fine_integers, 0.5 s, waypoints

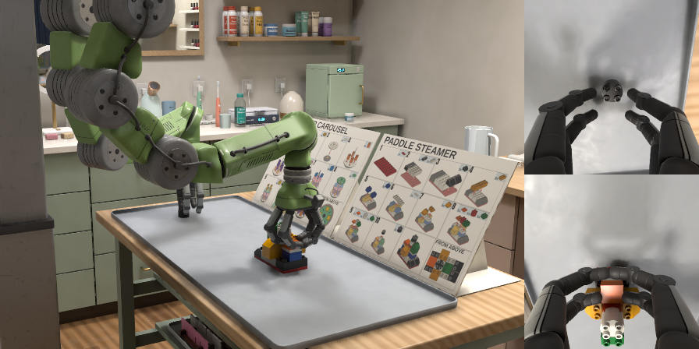R 441 -167 881, 1 0 -100, -100 -3 -1, 0, tips 18 -9 130, 18 4 130, -18 21 129, -18 -21 129. L 415 354 852, 0 0 -100, 18 98 0, 43, tips 19 30 146, 18 -30 146, -18 -29 146, -18 29 146. Base. Camera -311 -1339 1348, 48 85 -21, 87 -49 0
44134,-16739,88075,-22482,21814,-51,0,1849,-884,13018,1842,419,13024,-1842,2131,12863,-1842,-2080,12892,41476,35375,85176,2868,31254,-66,4304,1886,2953,14629,1843,-2951,14631,-1842,-2862,14624,-1842,2920,14641,0,0,0

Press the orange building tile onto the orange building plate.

44130,-16787,88014,-22530,21866,-75,58,1850,-704,12963,1842,186,12932,-1842,1874,12952,-1842,-1862,12977,41526,35350,84830,2881,31228,-48,4303,1886,2937,14627,1842,-3013,14628,-1842,-2828,14577,-1842,2928,14635,-17,0,-1
